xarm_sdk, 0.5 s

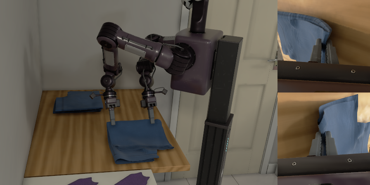R 201 124 70, -35 35 -87, -51 71 49, 8. L 363 241 70, -35 35 -87, 50 -71 -49, 8. Base. Camera -319 1512 813, 37 -85 -37, -91 -42 6
right.set_servo_cartesian([200.5, 124.2, 70.1, 150.5, -4.3, -142.1])
right.set_gripper_position(59)
left.set_servo_cartesian([362.7, 240.5, 70.3, -150.4, 4.2, 37.4])
left.set_gripper_position(64)
base.move(0.0, 0.0, 0.0)

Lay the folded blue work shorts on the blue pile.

right.set_servo_cartesian([209.8, 126.6, 124.0, 158.5, -4.5, -141.0])
right.set_gripper_position(38)
left.set_servo_cartesian([370.2, 245.3, 124.7, -158.7, 4.4, 38.5])
left.set_gripper_position(38)
